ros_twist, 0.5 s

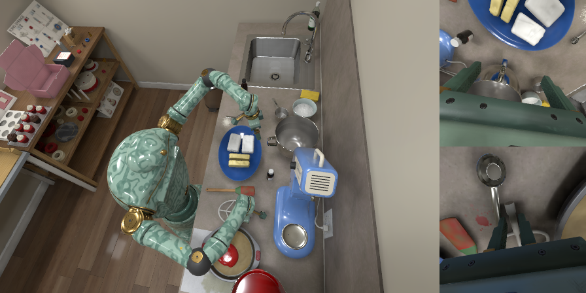R 505 -85 938, 1 0 -100, -2 -100 0, 22. L 505 291 1164, 16 6 -99, -34 94 0, 110. Base. Camera 553 -312 2130, -19 44 -88, 98 18 -12

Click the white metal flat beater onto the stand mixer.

right_twist: {linear: {x: 0.001, y: 0.000, z: -0.023}, angular: {x: 0.00, y: 0.00, z: 0.00}}
right_gripper: {position: 0.022}
left_twist: {linear: {x: 0.000, y: 0.000, z: 0.000}, angular: {x: 0.00, y: 0.00, z: 0.00}}
left_gripper: {position: 0.110}
cmd_vel: {linear: {x: 0.000, y: 0.000}, angular: {z: 0.000}}
